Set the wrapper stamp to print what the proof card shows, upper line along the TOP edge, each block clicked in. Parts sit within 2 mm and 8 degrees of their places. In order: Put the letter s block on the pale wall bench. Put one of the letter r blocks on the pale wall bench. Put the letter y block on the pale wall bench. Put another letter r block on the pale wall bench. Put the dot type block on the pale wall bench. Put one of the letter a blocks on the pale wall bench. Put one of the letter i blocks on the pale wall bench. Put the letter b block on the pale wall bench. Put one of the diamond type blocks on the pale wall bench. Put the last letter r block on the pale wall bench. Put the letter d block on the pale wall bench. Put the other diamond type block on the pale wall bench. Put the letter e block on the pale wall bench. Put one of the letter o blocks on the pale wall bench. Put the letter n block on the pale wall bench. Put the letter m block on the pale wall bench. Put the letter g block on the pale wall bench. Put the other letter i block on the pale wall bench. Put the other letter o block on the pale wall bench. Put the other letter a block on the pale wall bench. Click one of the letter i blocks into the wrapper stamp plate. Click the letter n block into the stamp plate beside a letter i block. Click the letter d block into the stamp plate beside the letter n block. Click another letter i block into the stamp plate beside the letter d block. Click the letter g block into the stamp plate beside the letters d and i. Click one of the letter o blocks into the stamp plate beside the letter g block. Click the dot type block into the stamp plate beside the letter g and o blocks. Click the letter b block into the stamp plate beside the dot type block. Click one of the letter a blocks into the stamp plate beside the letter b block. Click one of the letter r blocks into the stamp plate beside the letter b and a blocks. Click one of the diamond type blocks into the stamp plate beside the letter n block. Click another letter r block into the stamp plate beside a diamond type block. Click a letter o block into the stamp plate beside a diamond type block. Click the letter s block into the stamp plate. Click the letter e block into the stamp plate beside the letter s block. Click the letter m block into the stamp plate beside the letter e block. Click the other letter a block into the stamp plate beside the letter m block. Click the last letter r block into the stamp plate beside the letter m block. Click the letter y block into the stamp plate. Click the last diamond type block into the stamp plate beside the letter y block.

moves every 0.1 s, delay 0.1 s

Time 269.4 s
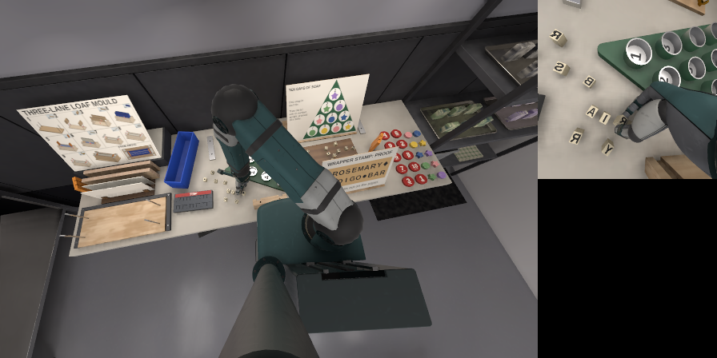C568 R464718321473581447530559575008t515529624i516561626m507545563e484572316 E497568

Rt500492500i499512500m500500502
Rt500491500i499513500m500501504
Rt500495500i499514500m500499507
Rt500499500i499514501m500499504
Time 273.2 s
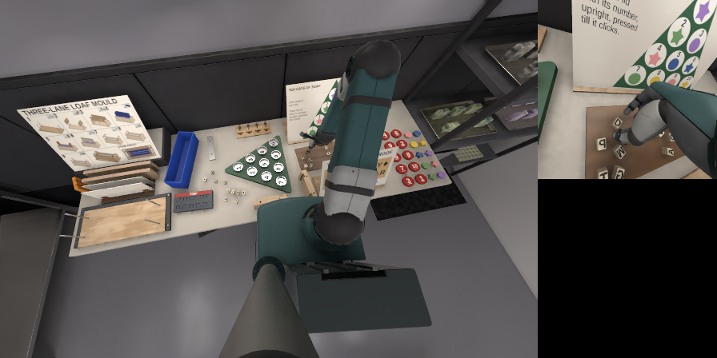C568 R555709379476596484542526587020t515522624i515572626m506543575e555566339 E497568

R500507500t500501500i500496499
R500514500t501506499i501492498m500500498
R500514501t500501500i500497500m500501500
R500512500t500504499i500495499m500500499
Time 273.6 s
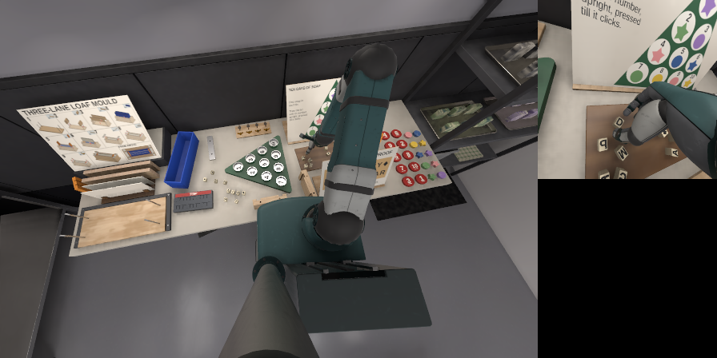C568 R555714379476596483542526587015t515525624i516567625m506543574e555570341 E497568

R500509500t500501501i499501501m500500501
R500507500t500503500i500498500
Rt500499500i500502500
Rt500499500i500501500
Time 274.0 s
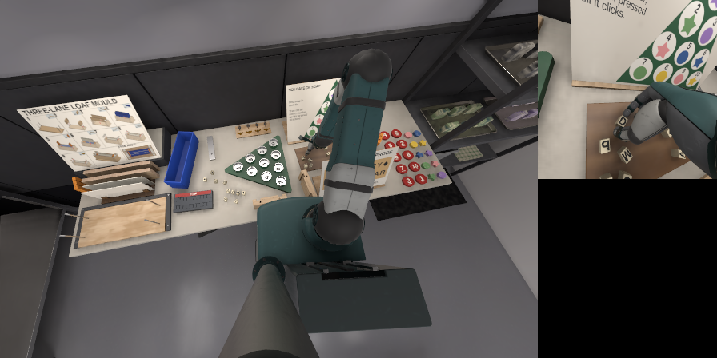C568 R555716379476596484542526587013t515527624i515566625m506543574e555573343 E497568

Rt500499500
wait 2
Rt500505500i500495500
hold
Rt500505500i500495500
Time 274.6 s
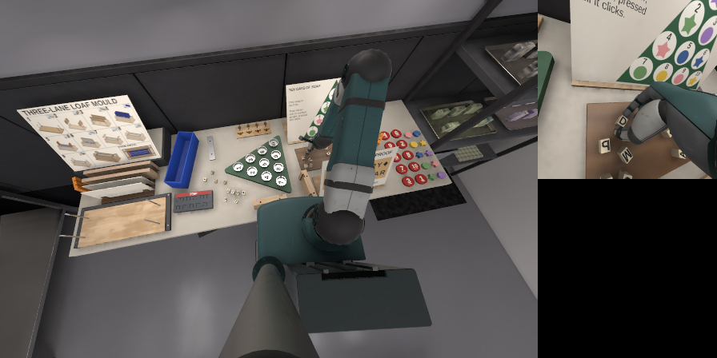C568 R555716379476596484542526587009t515530624i515564625m506543574e556573343 E497568

Rt500504500i500495500
Rt500504500i500495500
Rt500501499i500498499
Rt500505498i501495498m500500499
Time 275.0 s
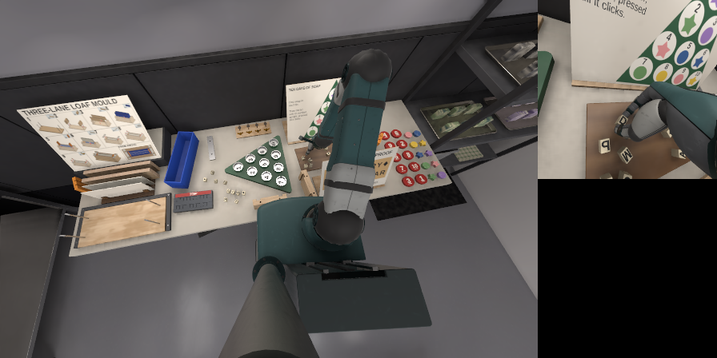C568 R555716379476596484542526587007t515531624i515562626m506543574e556573343 E497568

Rt501509497i502491497m500500497
R500494500t501510497i502490497
R500483500m500500497
R496475497499497499500i501491497m500500497
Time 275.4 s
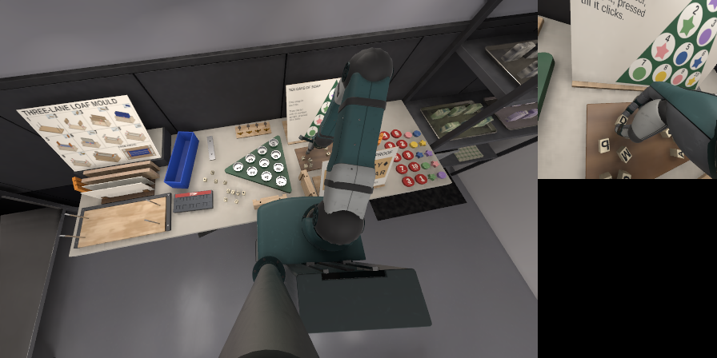C568 R554711379476596483542525587005t515532624i516561625m506544571e555570341 E497568

R488471492498492498500m500500497
R479474487497486497500m500500497
R470482481495480495500
R465490478494476495500m500500497
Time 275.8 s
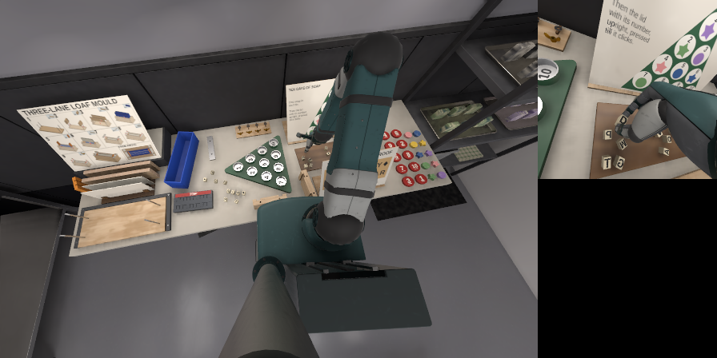C568 R545702371487596474521528593005t515532624i516561625m506544568e549559335 E497568

R463495478494474495500
R463497478495473495500
R463498477495473495500m500500497
R464499477495474495500
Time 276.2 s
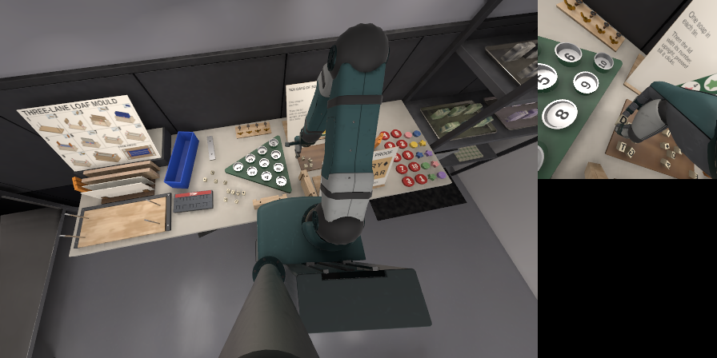C568 R531700361508594466485535593005t515532624i516561625m507544565e539556332 E497568

R464499478495474496500
R465500478496474496500m500501499
R466501477496473496500
R466501477496473496500
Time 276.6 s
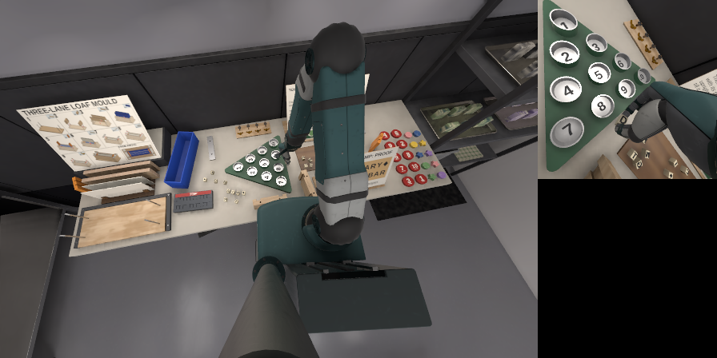C568 R518700351528590468453542577006t515532624i516561625m507545563e527554330 E497568

R466500478497474496500
R467500478497474496500
R468501477497473496500
R468501477497473496500
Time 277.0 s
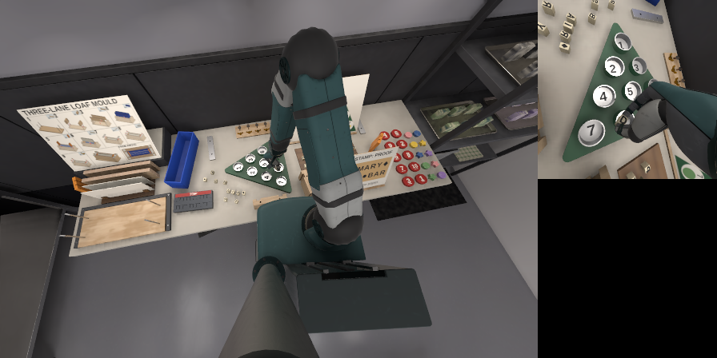C568 R507700343543587477431548555006t515532623i516561625m507545563e515554325 E497568

R469501477497474496500
R470501477497474497500
R470501477498473497500
R470501477498473497500
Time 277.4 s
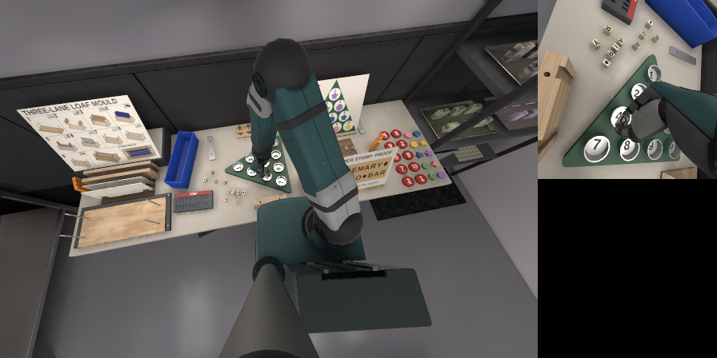C568 R494700334554584494418554521006t515532623i516561625m507545563e504555318 E497568

R471501477497474496500
R471501477497474496500
R471501477498473497500
R472501477498473497500
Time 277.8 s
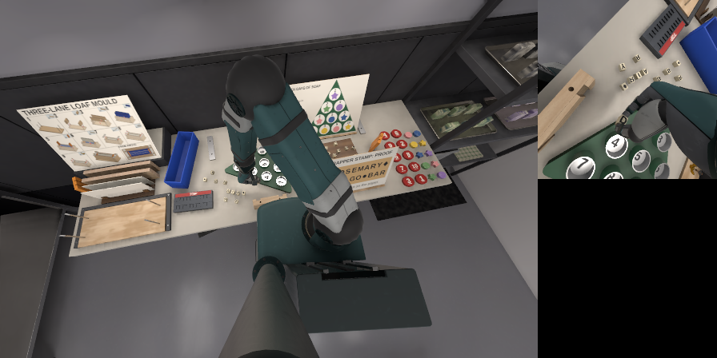C568 R481701324556581517421559481006t516532623i516561625m507545563e493556310 E497568

R472502477498474497500
R472502477498474496500
R472502477497473496500
R472502477498473497500
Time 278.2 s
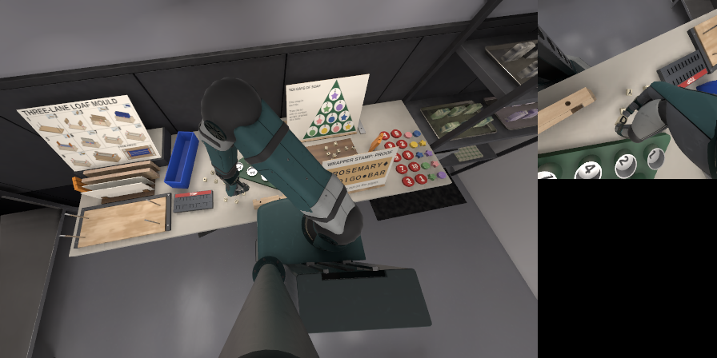C568 R469702315551579533436561453006t516532623i516561625m507545563e484559300 E497568

R472503476498474497500
R471503476497474496500
R470505477497473496500
R472507478497475497500
